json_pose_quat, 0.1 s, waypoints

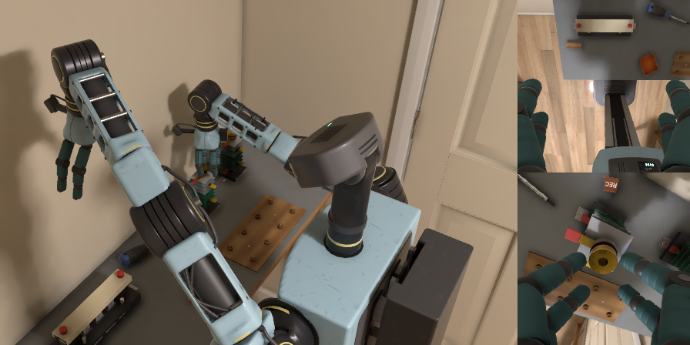R 582 -357 160, -3 -2 -100, 43 -90 0, 31, tips 19 -24 131, 19 23 131, -19 23 131, -19 -22 131. L 505 119 514, 0 0 -100, 0 -100 0, 112, tips 19 66 131, 19 -66 131, -19 -66 131, -19 66 131. Base. Camera -214 786 1302, 38 -67 -64, -86 -51 3
{"right": {"position": [0.582, -0.357, 0.160], "rotation": [0.005, 0.975, 0.222, -0.016], "gripper": 0.031, "thumb": [0.019, -0.024, 0.131], "index": [0.019, 0.023, 0.131], "middle": [-0.019, 0.023, 0.131], "ring": [-0.019, -0.022, 0.131]}, "left": {"position": [0.505, 0.119, 0.514], "rotation": [0.000, -1.000, 0.000, 0.000], "gripper": 0.112, "thumb": [0.019, 0.066, 0.131], "index": [0.019, -0.066, 0.131], "middle": [-0.019, -0.066, 0.131], "ring": [-0.019, 0.066, 0.131]}, "base": [0.000, 0.000, 0.000]}

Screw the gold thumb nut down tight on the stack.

{"right": {"position": [0.593, -0.367, 0.160], "rotation": [0.010, 0.808, 0.589, -0.014], "gripper": 0.030, "index": [0.019, 0.024, 0.131], "ring": [-0.019, -0.023, 0.131]}, "left": {"position": [0.505, 0.118, 0.514]}}
